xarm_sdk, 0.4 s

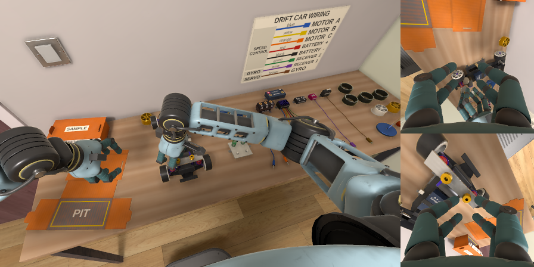R 435 -25 140, 11 13 -99, -76 65 0, 25, tips 18 -21 131, 19 20 131, -19 17 131, -19 -17 131. L 434 140 202, 37 -26 -89, 88 -22 43, 36, tips 19 26 131, 19 -26 131, -19 -26 132, -19 26 131. Base. Head -17 53. Camera 125 -21 656, 58 -18 -80, -29 -96 0
right.set_servo_cartesian([434.9, -24.9, 139.7, -179.8, 9.8, -130.3])
right.set_gripper_position(194)
right.move_thumb(18.4, -21.3, 131.1)
right.move_index(18.6, 20.4, 130.9)
right.move_middle(-18.6, 17.3, 130.6)
right.move_ring(-18.6, -17.2, 130.8)
left.set_servo_cartesian([434.5, 140.0, 201.8, 154.4, 8.7, 71.9])
left.set_gripper_position(275)
left.move_thumb(18.7, 26.2, 131.3)
left.move_index(18.6, -26.1, 131.1)
left.move_middle(-18.6, -26.4, 131.6)
left.move_ring(-18.6, 26.3, 130.9)
base.move(0.0, 0.0, 0.0)
head.move(-17.1, 52.7)

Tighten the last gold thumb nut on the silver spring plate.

right.set_servo_cartesian([417.8, -21.6, 139.6, -180.4, 9.8, -69.1])
right.set_gripper_position(173)
right.move_thumb(18.8, -19.4, 131.0)
right.move_index(18.6, 19.4, 130.7)
right.move_middle(-18.6, 18.5, 130.5)
right.move_ring(-18.6, -18.8, 130.7)
left.set_servo_cartesian([434.6, 140.0, 201.8, 154.4, 8.7, 71.9])
left.set_gripper_position(277)
left.move_thumb(18.7, 25.6, 131.3)
left.move_index(18.6, -25.8, 131.0)
left.move_middle(-18.6, -25.9, 131.5)
left.move_ring(-18.6, 26.5, 130.8)
